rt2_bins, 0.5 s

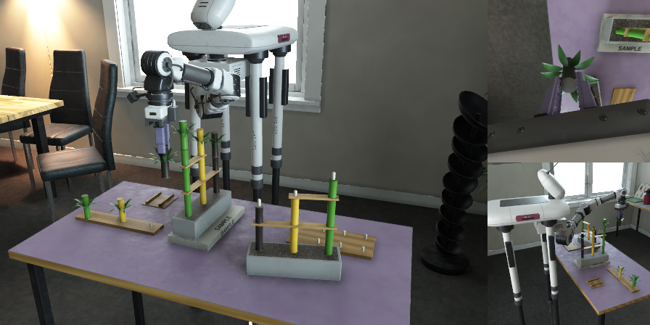R 835 210 402, 0 -1 -100, -96 -30 0, 22. Base. Camera 1712 899 761, -84 -42 -35, -45 89 -1

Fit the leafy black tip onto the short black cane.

0 116 147 125 128 128 126 254 128 128 128
